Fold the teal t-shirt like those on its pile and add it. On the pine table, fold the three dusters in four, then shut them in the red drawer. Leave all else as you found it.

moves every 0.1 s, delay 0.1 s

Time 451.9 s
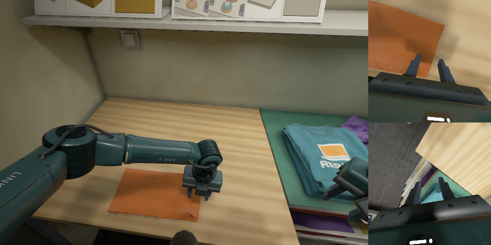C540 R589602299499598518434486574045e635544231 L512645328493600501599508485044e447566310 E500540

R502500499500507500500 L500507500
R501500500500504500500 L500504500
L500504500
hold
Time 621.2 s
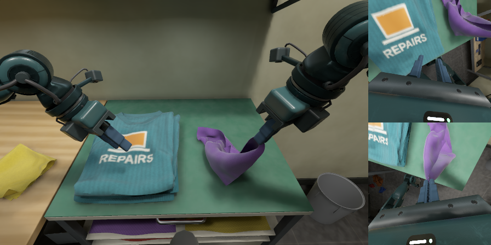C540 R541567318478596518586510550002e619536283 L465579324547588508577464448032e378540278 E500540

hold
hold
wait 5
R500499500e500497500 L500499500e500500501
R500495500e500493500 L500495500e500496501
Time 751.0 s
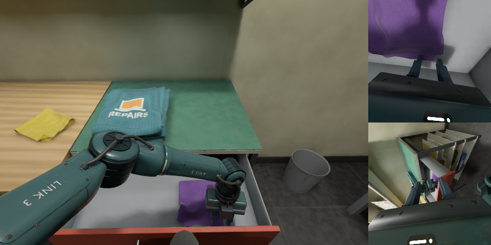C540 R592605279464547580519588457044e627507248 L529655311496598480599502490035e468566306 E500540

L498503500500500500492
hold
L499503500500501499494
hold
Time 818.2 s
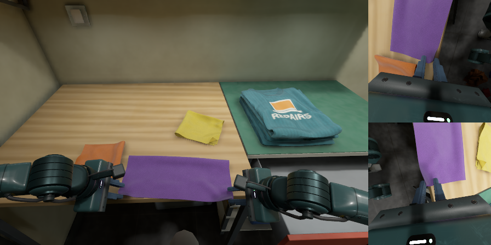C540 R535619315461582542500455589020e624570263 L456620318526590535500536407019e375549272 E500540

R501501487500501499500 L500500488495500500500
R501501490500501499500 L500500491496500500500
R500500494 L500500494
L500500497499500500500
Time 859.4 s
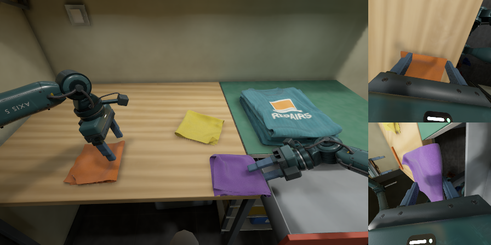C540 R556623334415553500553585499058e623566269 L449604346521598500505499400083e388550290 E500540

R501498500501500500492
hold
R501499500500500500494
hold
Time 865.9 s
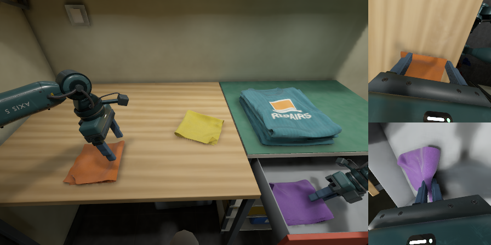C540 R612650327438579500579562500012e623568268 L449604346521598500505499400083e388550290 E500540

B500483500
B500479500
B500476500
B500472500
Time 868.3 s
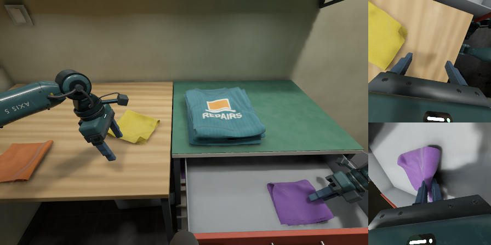C540 R612650327438579500579562500012e623568268 L449603346521598500505499400083e388550290 E500540

hold
hold
R503500500500500498500
R506501500500500496500
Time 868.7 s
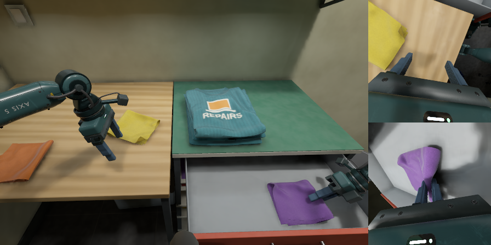C540 R612650327438579500579562500012e623568268 L449604346521598500505499400083e388550290 E500540

R511502499500500494500
R515502499500500491500
R515501500500500489500
R513501500500500489500
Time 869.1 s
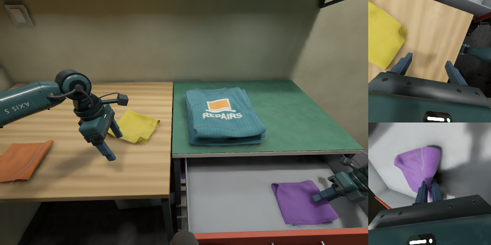C540 R616651327446584500584554500012e624567267 L449604346521598500505499400083e388550290 E500540

R508501500500500492500
R504501500500500495508
R502501499500500497500
R501500499500501498515
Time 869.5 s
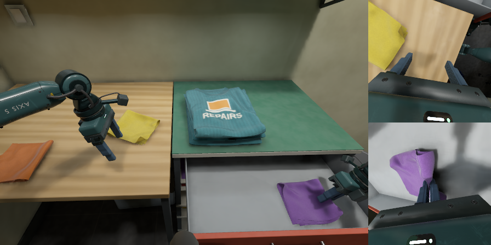C540 R620651327457590500590543500007e626564265 L449604346521598500505499400083e388550290 E500540

hold
R500499500500500499505
R501499501
R501498500500500498500
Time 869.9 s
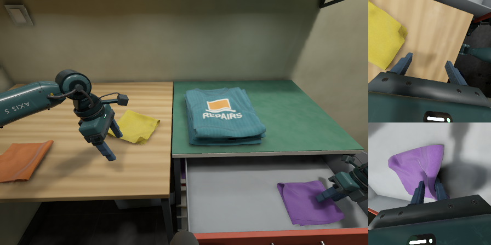C540 R621651327459591500591541500027e626563264 L449604346521598500505499400083e388550290 E500540

R503496500500500497500
R506493500500500496500
R507491500500500496500
R506489500500500496503
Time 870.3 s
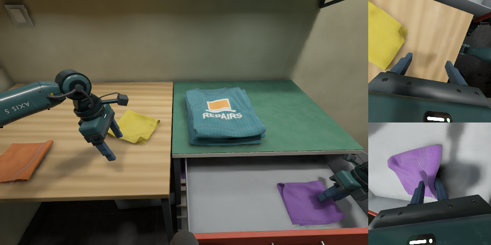C540 R622649327463593500593537499027e627561264 L449604346521598500505499400083e388550290 E500540

R506487500500500496500
R506486500500500496500
R503484500
R501481500499500501500
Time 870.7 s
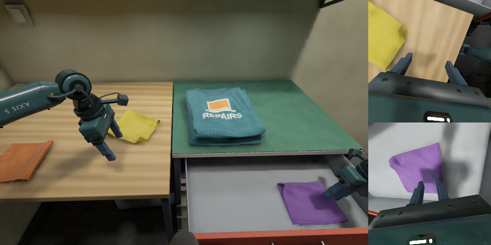C540 R625644327469595501595531500030e629558261 L449604346521598500505499400083e388550290 E500540

R499476499499500503500
R498473499500500504504
R497472499500500504500
R497474499500500505503
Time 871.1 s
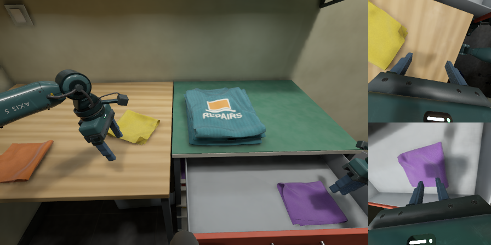C540 R625633326466594500594534499034e631554259 L449604346521598500505499400083e388550290 E500540

R496477500500499507500
R493479500500499509504
R489481500500500510500
R486482500500500511504
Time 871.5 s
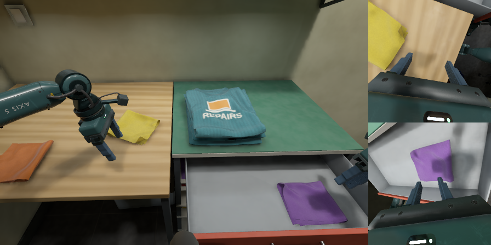C540 R622623326457590500590543500041e632551257 L449604346521598500505499400083e388550290 E500540

R482483501500500511500
R479485501500500511504
R477486500499500511500
R477487500499500510500
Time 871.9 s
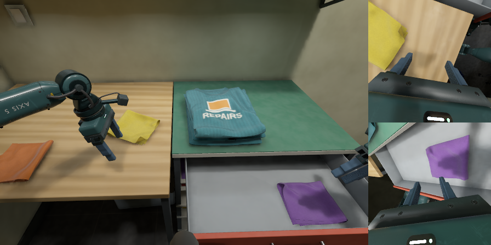C540 R615615326443582500582557500049e632551256 L449604346521598500505499400083e388550290 E500540

R482491501500500508500
R489496501500500505500
R494498500
hold
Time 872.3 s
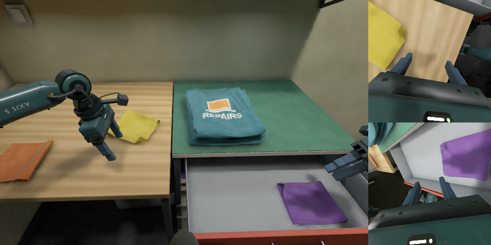C540 R607611327434575500575566500049e632551256 L449604346521598500505499400083e388550290 E500540

R500500500
hold
L500500501
L502500508501498501500
L505500518503496503500
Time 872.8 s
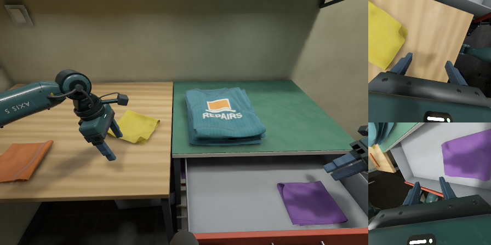C540 R606611327433574500574567500049e632551256 L449604347521598500505499400083e388550290 E500540

L508501533505494505500
L510502545507491507500
L510502547509489508500
L507502545509488508500
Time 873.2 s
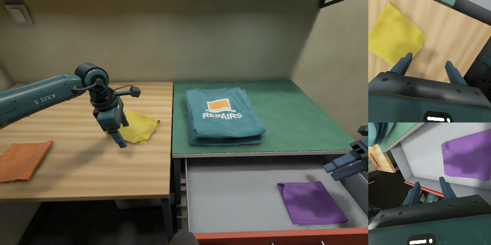C540 R606611327433575500575567500049e632551256 L452604362512599510516508402083e397550298 E500540

L504503539509489508500
L503504535509489508500
L501505532510489508500
L499507527509489508500
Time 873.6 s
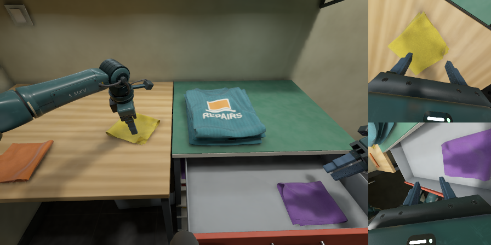C540 R606611327433575500575567500049e632551256 L454606379497597524531523408083e410549306 E500540

L497515522507492506500
L496523517504495504500
L497524508
L501520499
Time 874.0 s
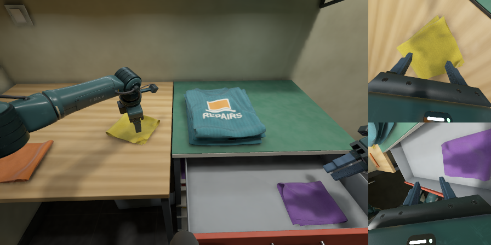C540 R606611327433575500575567500049e632551256 L453613388486594531538533414083e419551309 E500540

L503512493501500500500
L504506490
L505502489
L505501488
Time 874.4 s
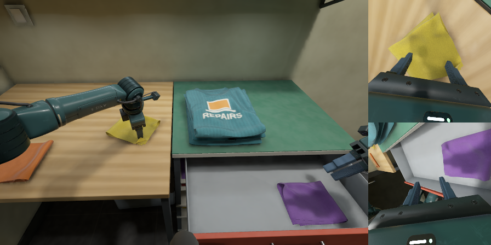C540 R606611327433574500574567500049e632551256 L454618385486594531538534414083e418554309 E500540

L505501487
L505500487
L506501487
L506501487
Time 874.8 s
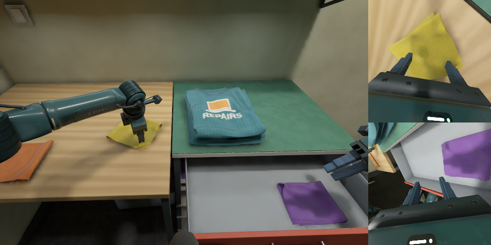C540 R606611327433574500574567500049e632551256 L457618379486594532538534414083e415554307 E500540

L505501488
L504500490
L503494493
L502488496
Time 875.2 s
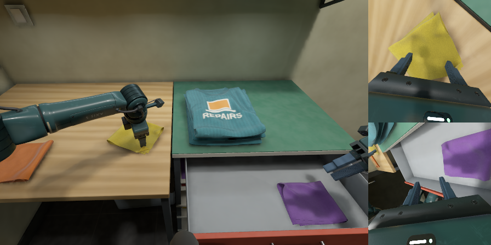C540 R606611327433574500574567500049e632551256 L459618374486594531538534414083e413554306 E500540

L501486499
L501490500
L500495500
L500498500
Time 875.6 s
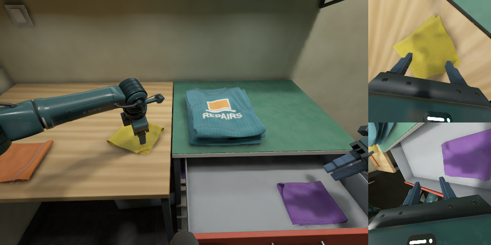C540 R606611327433574500574567500049e632551256 L459613374486594531538534414083e412552306 E500540

hold
hold
R494499500 L499500501500498499500
R485499500 L498500502500496497500
R473499501 L497500504500492494500
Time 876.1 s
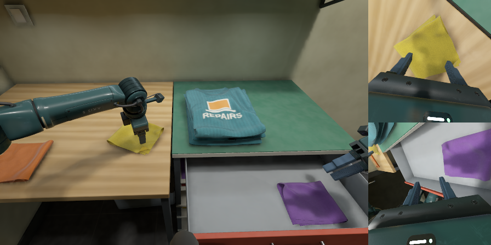C540 R605611327433574500574567500049e632551256 L459612374486594531539534415083e412552306 E500540

R462498501500501501500 L496499505500488491503
R457497501 L496499506500486490500
R456498500 L496500505500486490500
R456498501e498500507 L497500505501486490500
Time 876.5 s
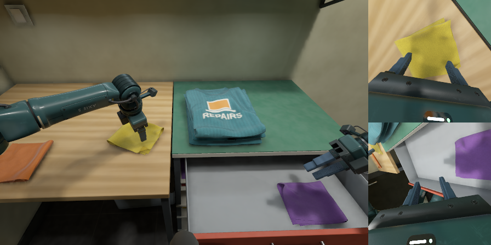C540 R590610327433574500574567499049e632551255 L458612376493595530556528422086e410553306 E500540

R457498501500500501500 L497500506501487490500
R456498501 L496500505500487490500
R457499501500500501503 L497500505500487490500
R456499501 L497500505500489492500
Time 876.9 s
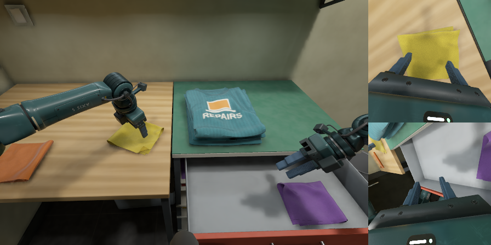C540 R570610328432573501573568499049e631552259 L456612378501596529575518437086e408555304 E500540

R455499501 L497501505500491493500
R454499502500500501500 L496504505499493494500
R453499502 L496506505499494496500
R454499501500500501500e487506523 L497507505499494496500
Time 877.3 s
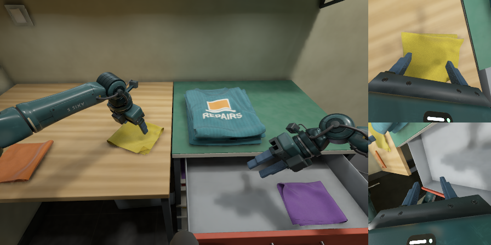C540 R550609329431573500573569500052e627556267 L455613380508595529585509448086e407557303 E500540

R456499501500500502500e486504523 L498507504499494495500
R459499501e485507521 L498508502498494496500
R463500501e484508520 L500509501499495496500
R468500501e486506517 L500509501
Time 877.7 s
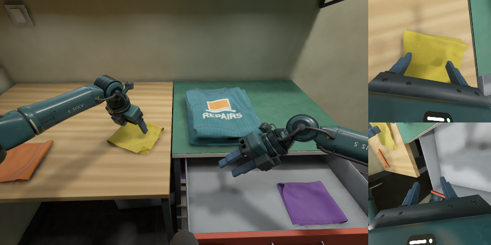C540 R530609330430571500571570499052e621559277 L454616382511595528590502457086e408559303 E500540

R472499501501500500503e487504515 L500508500500499500500
R475500500e488501514 L501509499
R479500500 L500509500500500500500
R485500500 L499507500
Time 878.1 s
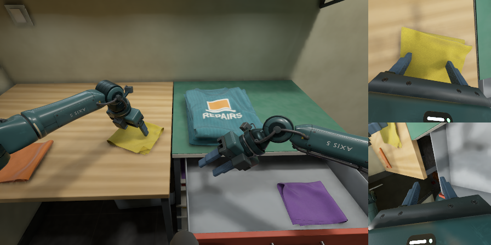C540 R517609330430571501571570500052e614561285 L454620382512595528591500459086e409561303 E500540

R492500500 L500504500
hold
R499500501 L500502500
hold
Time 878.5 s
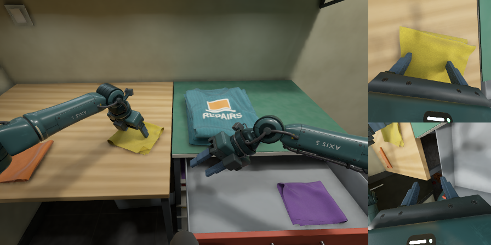C540 R513609330429571501571571500055e612561288 L454622382512595529591500459086e409561303 E500540

R500500500
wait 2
L500501499500502500500
L501501497500505500500
L502501495499508500500
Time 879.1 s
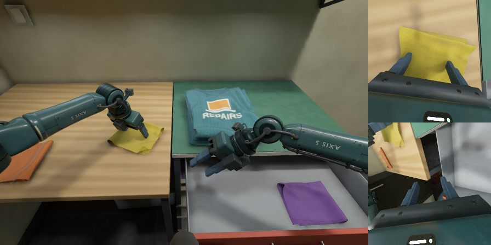C540 R513609330429571501571571500055e612561288 L454622382513595528590501457086e409561303 E500540

L504501492499511500500
L504501490500513500500
L504501489500514500500
L505502488499514501500
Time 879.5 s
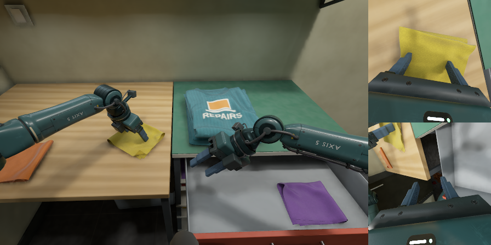C540 R513609330429571501571571500055e612561288 L455622378518595525581500442086e407562301 E500540

L506501488499513501500
L505501487499513500500
L505502487499513500500
L506501486500513500500
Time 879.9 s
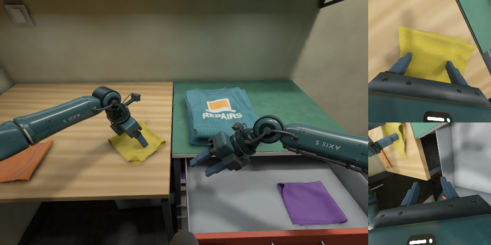C540 R513609330429571501571571500055e612561288 L457622373522596520568500427086e405562300 E500540

L507501485500513501500
L506501484499513501500
L507502483499514501500
L508502482500514501500
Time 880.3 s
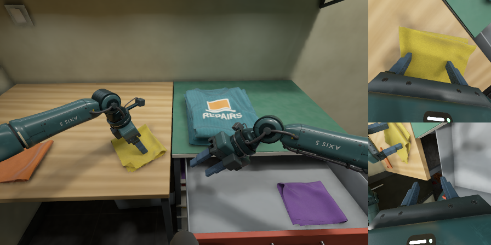C540 R513609330429571501571571500055e612561288 L460622366524596515552500414086e402562299 E500540

L509501481500513501500
L509501480499513501500
L508502480499513501500
L509502479500513501500
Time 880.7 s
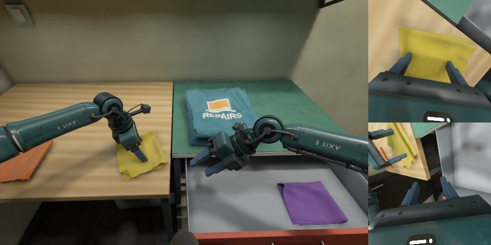C540 R513609330429571501571571500055e612561288 L464622358526596509533500406086e400562297 E500540

L509501479500513501500
L509502479499512501500
L509502480499511501500e499498500
L508501481500508501500e497497499
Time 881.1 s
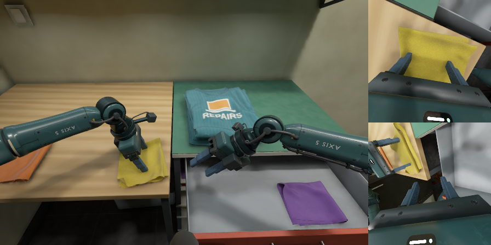C540 R513609330429571501571571500055e612561288 L468622349526597504514500401086e399562296 E500540

L508501482500505501500
L508501481500504501500
L508502481500504501500
L508502482500504500500
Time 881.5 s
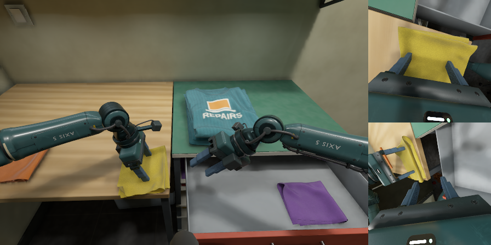C540 R513609330429571501571571500055e612561288 L471622340525597502506500400086e398561296 E500540

L508501482500504500500
L506501487500503500500
L503502492500502500500
L502502496
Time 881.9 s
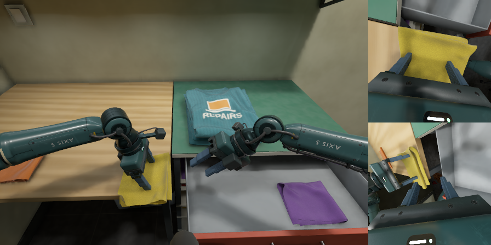C540 R513609330429571501571571500055e612561288 L474622334524597500500500400086e397562295 E500540

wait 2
L500501500
hold
L502501500
L504501500
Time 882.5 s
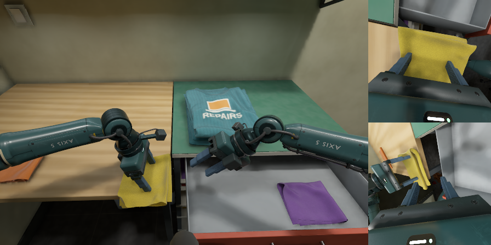C540 R513609330429571501571571500055e612561288 L474622333524597500499500400086e397562295 E500540

L506501500
L509501501
L511501501
L511501500
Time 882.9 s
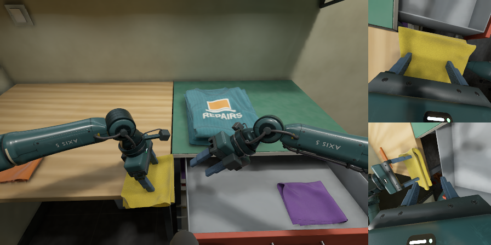C540 R513609330429571501571571500055e612561288 L477622333524597500499500400086e399562296 E500540

L510501500
L510501501
L508501501
L505501501
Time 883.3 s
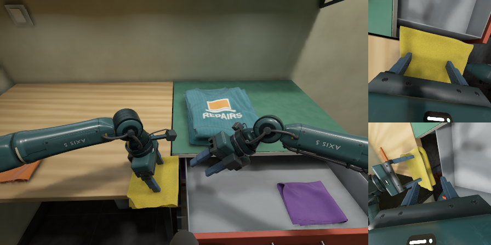C540 R513609330429571501571571500055e612561288 L481622333524597500499500400086e402563298 E500540

hold
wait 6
L501500501
L501498501
L500493501
